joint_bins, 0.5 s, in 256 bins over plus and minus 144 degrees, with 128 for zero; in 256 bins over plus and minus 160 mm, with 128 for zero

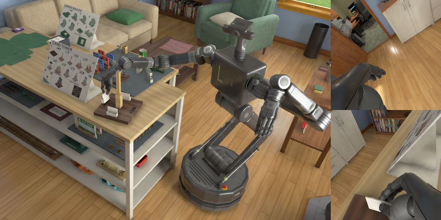R joints 59 48 -33 67 52 -62 77, 680 -427 95, 42 55 -72, 57 -78 -27, 0, tips 15 40 124, 23 53 125, 7 53 125, -10 42 56, -22 42 51. L joints 112 101 -59 135 88 -108 57, 277 428 293, 0 0 -100, -86 -50 0, 96, tips 15 12 123, 21 -106 124, 4 -106 125, -13 -107 122, -28 -104 102. Torso joints 233. Base. Camera 1300 1058 1183, -47 -64 -60, -83 55 7

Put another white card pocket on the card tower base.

127 128 128 128 128 130 127 0 128 128 128 128 128 128 128 128 128 128 128 128 128 128 128 128 128 128 128 128 128 128 255 128 128 128 128 128 128 128 128 128 128 128 128 128 128 128 128 128 128 128
